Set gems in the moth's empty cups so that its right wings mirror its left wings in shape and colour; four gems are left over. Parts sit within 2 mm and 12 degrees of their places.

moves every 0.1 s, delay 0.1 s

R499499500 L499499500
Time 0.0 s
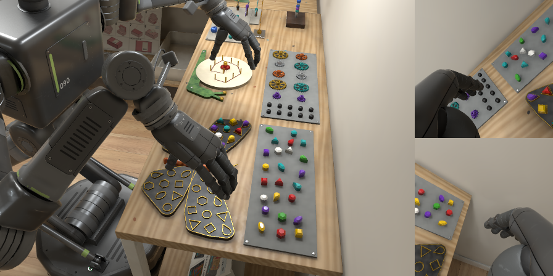C544 R494622346500600500593500464096t515488623i521606624m504606625r487607622l472604602e419613310 L515629454500600500407500536096t515512623i521394624m504394625r487393622l472396602e488611535

B500505505
B498517516
B496533531
B494545542
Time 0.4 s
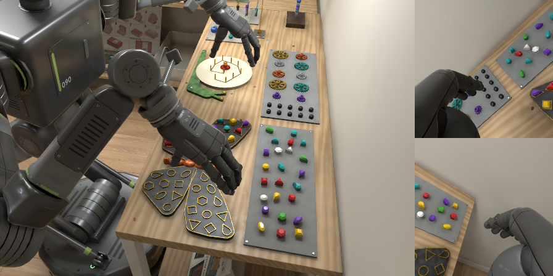C544 R499623355500600501595500468096t515488623i521606624m504606625r487607622l472604602e426613318 L515629463500600501405500532096t515512623i521394624m504394625r487393622l472396602e485611546

B494549545
B494544541
B496531529
B498514514
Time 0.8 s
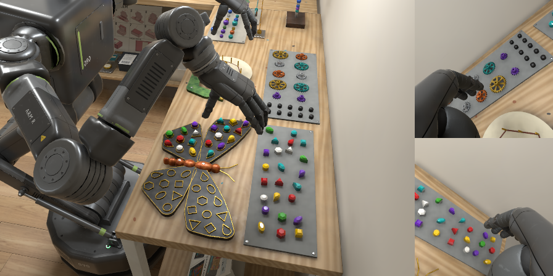C544 R513621391500600499598500480096t515488623i521606624m504606625r487607622l472604602e444613341 L516629501500600499402500520096t515512623i521394624m504394625r487393622l472396602e476611574

hold
hold
hold
hold
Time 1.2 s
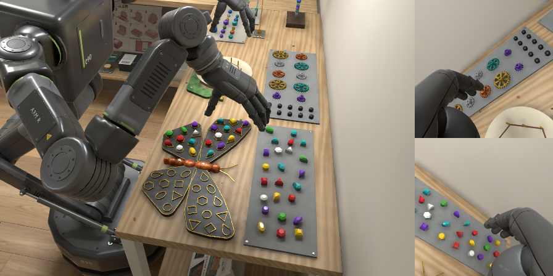C544 R512622387500600501598500480096t515488623i521606624m504606625r487607622l472604602e444613341 L515629497500600500402500520096t515512623i521394624m504394625r487393622l472396602e476611574

hold
hold
hold
hold
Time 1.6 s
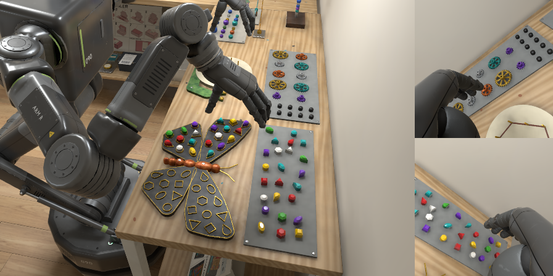C544 R513622389500600500598500480096t515488623i521606624m504606625r487607622l472604602e444613342 L516629499500600500402500520096t515512623i521394624m504394625r487393622l472396602e475611575

hold
hold
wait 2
Ri501500500r500494501l500499500
Ri502500500m501500500r500467498l502482507
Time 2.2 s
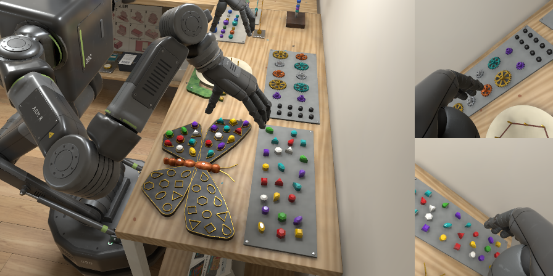C544 R513622389500600500598500480096t515488623i521606624m504606625r487606622l472604602e444613342 L516629498500600500402500520096t515512623i521394624m504394625r487393622l472396602e475611575

Rm502500500r502438474l505451500
Ri502500500r502444453l507437475
Rr503467451l505454453
Rr502492471l503482460
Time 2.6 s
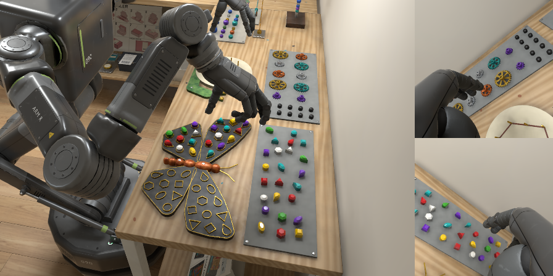C544 R513622389500600500598500480096t515488623i524605624m506606625r490540575l478537572e444613342 L516629498500600500402500520096t515512623i521394624m504394625r487393622l472396602e475611575

Rl500499479
Rl501500496
R504505499500503500500t500505501i500492501m500495500r500501496l501501496
R513519496500508500500t500510501i500486501m500489500
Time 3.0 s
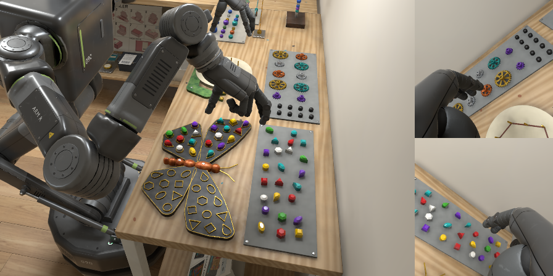C544 R514623388500600500597500478096t515490624i524601625m506604625r490540568l479539561e444613342 L515629498500600500402500520096t515512623i521394624m504394625r487393622l472396602e475611575

R523533493500514500500t500511501i500486501m500488500
R531544491500517500500t500513500i500489500m500488500
R535548491500518499500t500512500i500489500m500488500
R536550490500518499500t500513500i500489500m500488500
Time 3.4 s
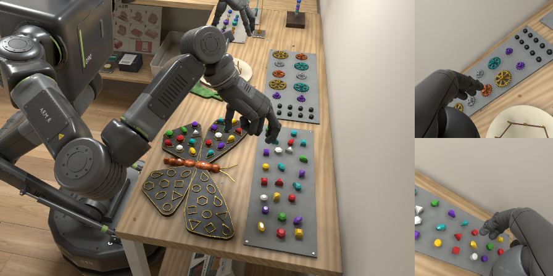C544 R524638386499600500592501460069t515504624i524587626m506590625r490540567l479539559e448619346 L516629498500600500402500520096t515512623i521394624m504394625r487393622l472396602e475611575

R536550490500518499500t500514500i500489500m500488500
R536550490500518499500t500512500i500488500m500488500
R533546490499518499500t500510500i500488500m501488500
R526537492499517499500t500509500i500488500m501488500
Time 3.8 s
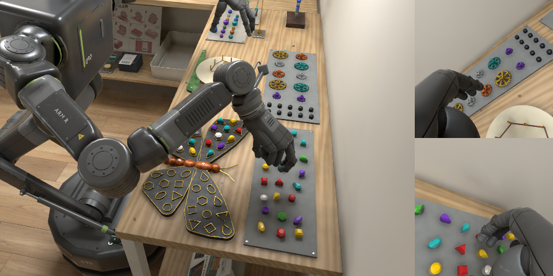C544 R539659381499600500578500437037t515520624i524570626m506573625r490540567l479539559e453626353 L516629498500600500402500520096t515512623i521394624m504394625r487393622l472396602e475611575

R517524495499513499500t500509500i500494500m500489500
R508511498500507499500t500509500i500496500m500495500
R502503499t500503500m500496500
Rt500503500
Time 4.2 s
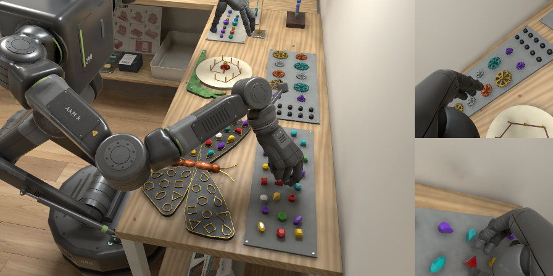C544 R542663381500600500572500431022t515528624i524565626m506566625r490540567l479539559e456628358 L516629498500600500402500520096t515512623i521394624m504394625r487393622l472396602e475611575

Rt500503499i500497499m500496499r500500499
Rt500502500i500499500m500499500
hold
R499498500i500501500
R499497499m500501500
hold
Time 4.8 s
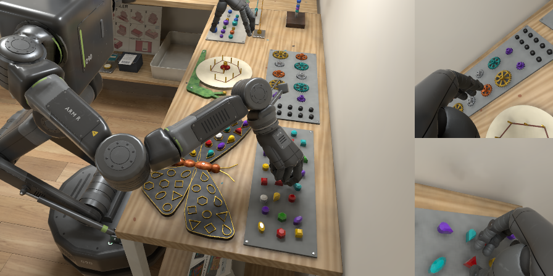C544 R542663380500600500572500431019t515530624i524564625m507564625r490540566l479539559e456628357 L516629498500600500402500520096t515512623i521394624m504394625r487393622l472396602e475611575

hold
R499499500
hold
R499500500
R498508501
R498517501
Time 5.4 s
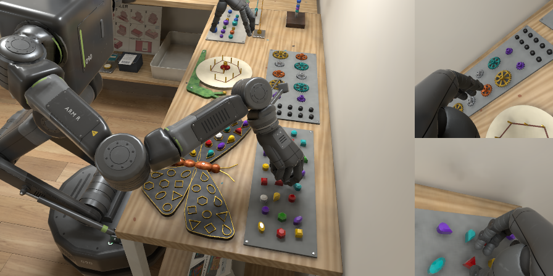C544 R542664380500600500572500431019t515530624i524564625m507564625r490540566l479539559e456628357 L516629498500600500402500520096t515512623i521394624m504394625r487393622l472396602e475611575

R498516501
R498508500
hold
hold
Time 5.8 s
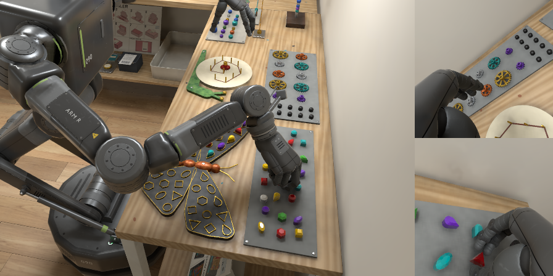C544 R542668381500600500572500431019t515530624i524564625m507564625r490540566l479539559e455630358 L516629498500600500402500520096t515512623i521394624m504394625r487393622l472396602e475611575

hold
Rt500505500i500495500m500495500
hold
Rt500505500i500495500m500495500
Rt500505500i500495500m500495500
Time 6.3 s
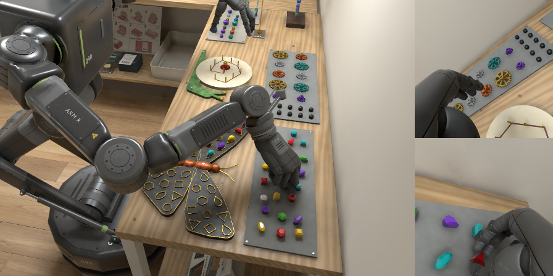C544 R542668381500600500572500431010t515534624i524559625m507559625r490540566l479539559e455630358 L516629498500600500402500520096t515512623i521394624m504394625r487393622l472396602e475611575

Rt500505500i500495500m500495500
Rt500505500i500495500m500494500
Rt500500499i500494500m500500499
Rt500504499i499498500m500498499
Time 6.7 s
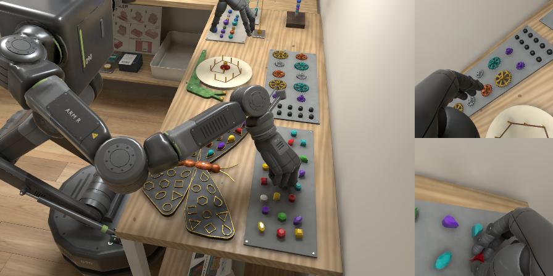C544 R542668381500600500572500431005t515536625i525555626m507556626r490540566l479539559e455630358 L516629498500600500402500520096t515512623i521394624m504394625r487393622l472396602e475611575

Rt500508497i499497498m499496497r500500498l500500498
Ri499499499m499496499r500500497
R499494499500501500500t501506498l500500497
R499484499500503500500i499498499m500497499r500500497
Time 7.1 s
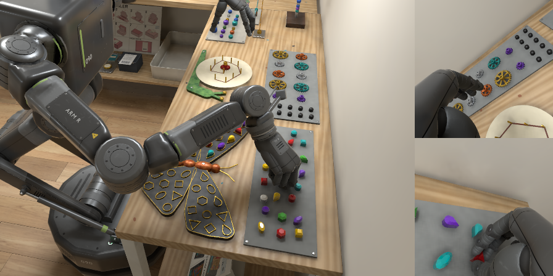C544 R542668381500600500572500431003t515537624i524555626m506556626r490540564l479539558e456630358 L516629498500600500402500520096t515512623i521394624m504394625r487393622l472396602e475611575

R493477496500507500500t500504499l500501498e503483495
R482480489500510500500t500505499r500501498e496482487
R471487480500513500500e487482478
R463492474500514500500e480483474
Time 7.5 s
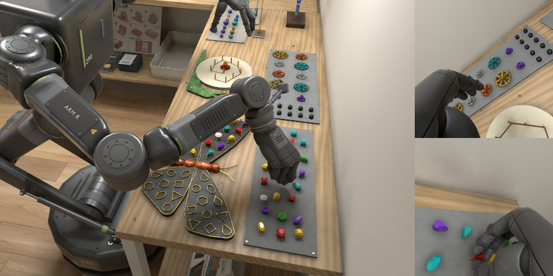C544 R537661377500600500563500423004t515537625i524555625m506556626r490541561l479540555e454624353 L516629499500600500402500520096t515512623i521394624m504394625r487393622l472396602e475611575

R459494471500515500500e476483472
R457496471500515501500t500506498e474484473
R457498472500515501500t500507498r499500499l500500499e474486475
R457499472500516501500e472490477
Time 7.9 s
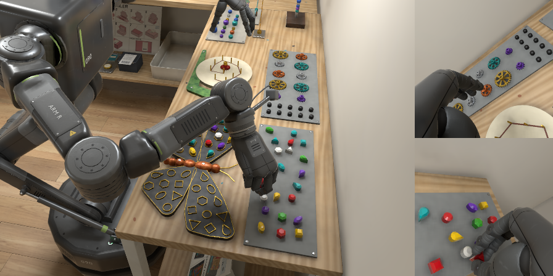C544 R523660368500600500549499413003t515537624i524556626m506556626r490541561l479540555e444618343 L515629498500600500402500520096t515512623i521394624m504394625r487393622l472396602e475611575

R460501473500515500500r500501498
R464502475500515500500m500496498e476494484
R473507482500513500500e483494489
R484513490500511501500
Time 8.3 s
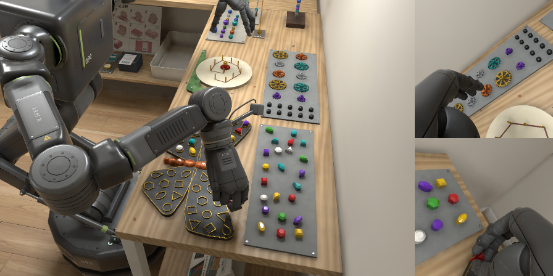C544 R508661358501600500530499405003t515537624i524556626m506556626r490542559l478540554e435615336 L515629498500600500402500520096t515512623i521394624m504394625r487393622l472396602e475611575

R494515497500508501500
R498510499
hold
hold
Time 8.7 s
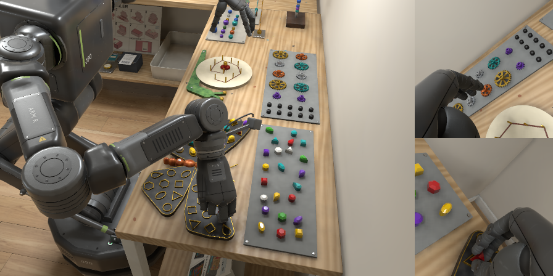C544 R506666356500600500522500402003t515537624i524556626m506556625r490542559l478540554e435616336 L516629498500600500402500520096t515512623i521394624m504394625r487393622l472396602e475611575

R499499501
hold
R500500501
R500501502
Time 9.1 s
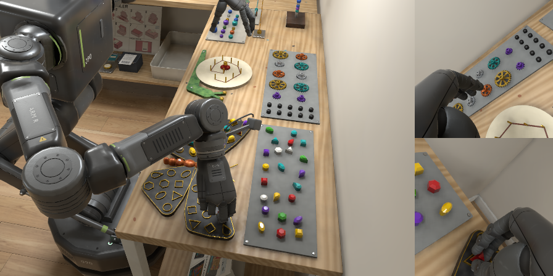C544 R506666356500600500522500402003t515537624i524556626m506556625r490542559l478540554e435616336 L516629498500600500402500520096t515512623i521394624m504394625r487393622l472396602e475611575

R499503502
R499504501
R499503500
hold
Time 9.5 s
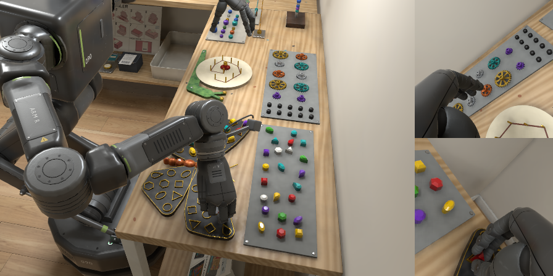C544 R506667356500600500522500402003t515537624i524556626m506556625r490542559l478540554e435617337 L515629498500600500402500520096t515512623i521394624m504394625r487393622l472396602e475611575

hold
Rt500504499i500499500m500498500
Rt500501500i500499500m500499500
Rt500499500i500501500m500501500
Rt500498500i500502500m500502500
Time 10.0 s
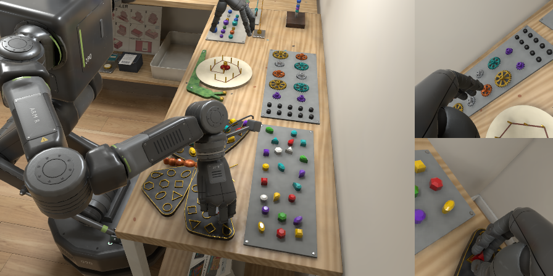C544 R506667356500600499522500402005t516536625i524556626m506556625r490542559l478540554e435617337 L515629498500600500402500520096t515512623i521394624m504394625r487393622l472396602e475611575

Rt500498500i500503500m500503500
Rt500498500i500503500m500504501
Rt500495500i500507500m500508501r500500502l500500502
Rm500509501l501499503
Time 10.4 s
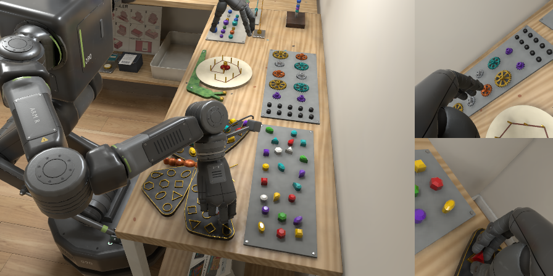C544 R506667356500600500522500402011t515533625i524560626m506558625r490542559l478540554e435617337 L515629498500600500402500520096t515512623i521394624m504394625r487393622l472396602e475611575

Ri500503500l500499504
Rm500502500r500500502l501499503
Rm500499500l500500502
Rm500498500r500500502
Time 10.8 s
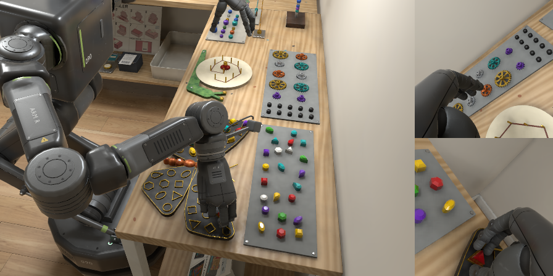C544 R506667356500600500522500402019t515530625i524563626m506565626r490542563l479539559e435617337 L516629498500600500402500520096t515512623i521394624m504394625r487393622l472396602e475611575

Rr499500502l500500501
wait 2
R500488501500497500500r500499501
R501479504500495500500
R509478515500492500500
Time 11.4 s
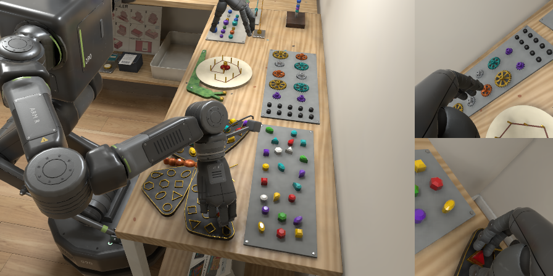C544 R506665356500600500524500403018t515530625i524563626m506564626r490541565l478539559e435616336 L516629498500600500402500520096t515512623i521394624m504394625r487393622l472396602e475611575

R517487529501490500500r500499501
R526494542501488500500e531491518
R530496548500488500500e536490524
R531496550499488499500
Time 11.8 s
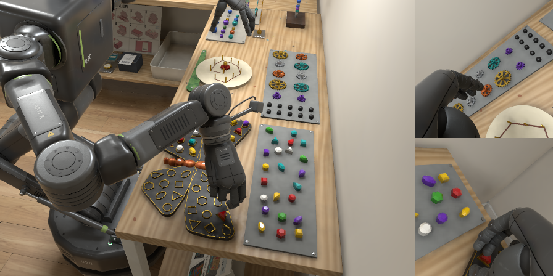C544 R513661368500600500537500407018t515530625i524563626m506564626r490540566l478539559e445613342 L515629498500600500402500520096t515512623i521394624m504394625r487393622l472396602e475611575

R531498551500488499500
R531499551500488500500
R531500550500488500500
R531500551500488500500
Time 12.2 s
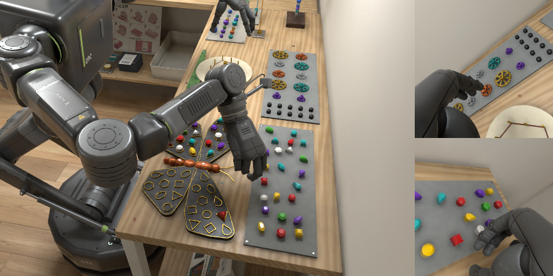C544 R527660390499600500552500415018t515530625i524563626m506564626r490540566l478539559e458612355 L516629498500600500402500520096t515512623i521394624m504394625r487393622l472396602e475611575

R531501550500488499500
R531501551501487499500
R530502549501487499500
R525503541500488499500
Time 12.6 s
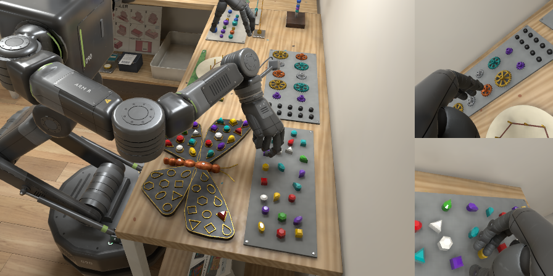C544 R539661409500600500566500425018t515530625i524563626m506564626r490540566l478539559e468612370 L516629499500600500402500520096t515512623i521394624m504394625r487393622l472396602e475611575

R518504530500491499500
R510502516500494499500
hold
hold
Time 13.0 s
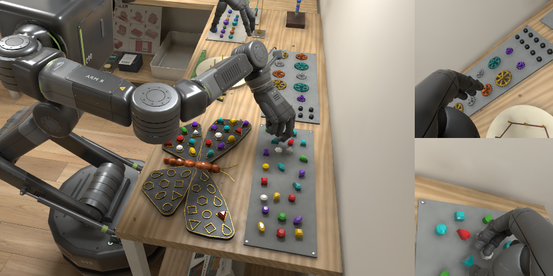C544 R545663417500600499572500431018t515530625i524563626m506564626r490540566l478539559e471612377 L516629499500600500402500520096t515512623i521394624m504394625r487393622l472396602e475611575

hold
hold
hold
R499511500t500501500i500499500m500499500
R499520499
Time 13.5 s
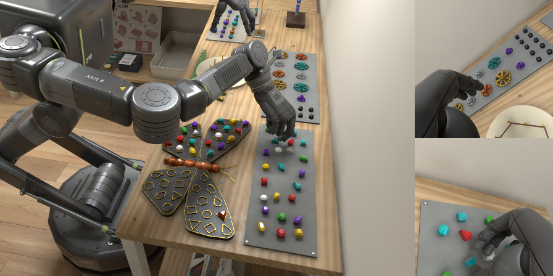C544 R545663417501600500572499431018t515530625i524563626m506564626r490540566l478539559e471613377 L516629499500600500402500520096t515512623i521394624m504394625r487393622l472396602e475611575

R499519499
hold
hold
hold
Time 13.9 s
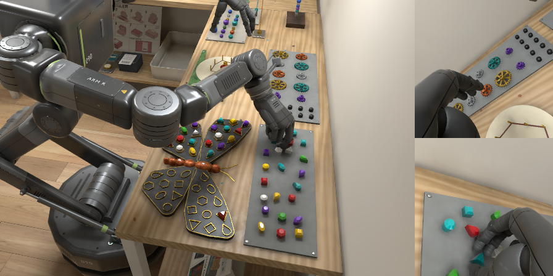C544 R545668417500600500572499431016t516531625i524562626m506563626r490540566l478539559e471615377 L516629499500600500402500520096t515512623i521394624m504394625r487393622l472396602e475611575

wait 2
Rt499506500i500494500m500494500
hold
Rt500506500i500493500m500494500
Rt500506499i499493499m500494499
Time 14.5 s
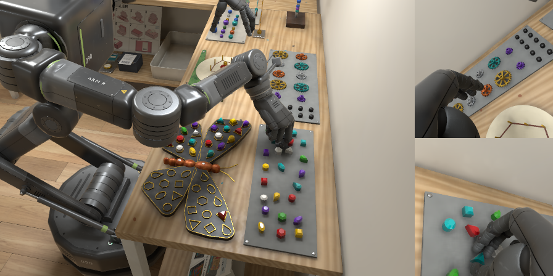C544 R545668417500600500572499431007t515536625i524557626m506558626r490540566l478539559e471615377 L516629499500600500402500520096t515512623i521394624m504394625r487393622l472396602e475611575

Rt500502499i499496499m500498499
Rt501506498m500497498r500500499l501500499
R498494499500502500500t501508497r500500497l501500497
R498483499500504500500m500497499
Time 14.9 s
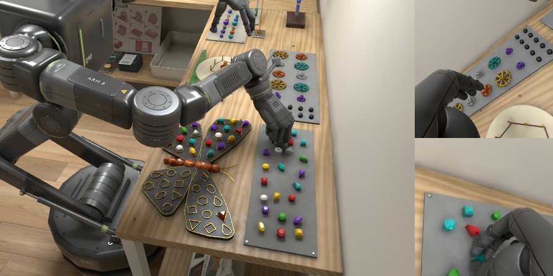C544 R545668417500600500572499431004t515536625i524555626m506556625r490540565l479539559e471615377 L516629499500600500402500520096t515512623i521394624m504394625r487393622l472396602e475611575

R493478492500507500500i499497499r500500497
R483482480500511500500r500500497l500500498
R472490466500515500500
R465493458501517500500
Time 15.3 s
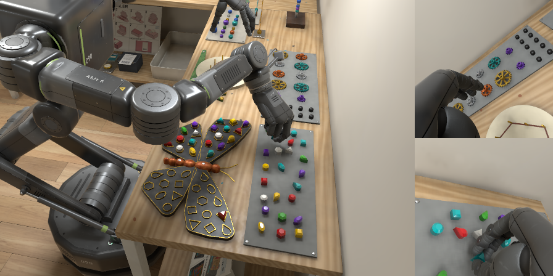C544 R539662411501600500562499422004t515537624i524556626m506557626r490540561l479539556e469612372 L516629499500600500402500520096t515512623i521394624m504394625r487393622l472396602e475611575

R462495454500518500500t500506499m500496498r500501498l500501498e481492463
R461496453500518501500e479483463
R460497453500518501500e477478465
R460496452500518501500e474474466
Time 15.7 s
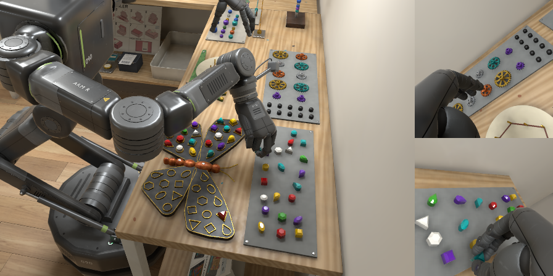C544 R527661396501600500545500411004t515537625i524555626m506556626r490541559l478540554e461607358 L516629498500600500402500520096t515512623i521394624m504394625r487393622l472396602e475611575

R460497453500518500500e473475468
R461498453500518501500e472476471
R461499452500518501500e469484471
R461499453500518501500e468483474
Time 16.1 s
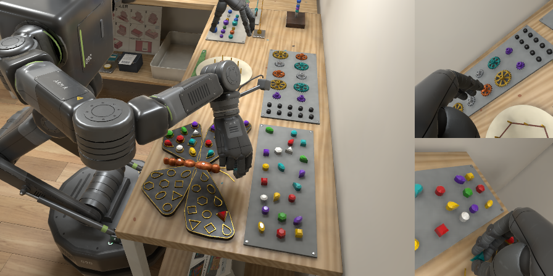C544 R512660378500600500523500403004t515537625i524555626m506556626r490541559l478540554e450598346 L516629498500600500402500520096t515512623i521394624m504394625r487393622l472396602e475611575

R460501453500518500500e465488474
R461500453500518500500e463494475
R463501456500518501500
R467502461500517501500
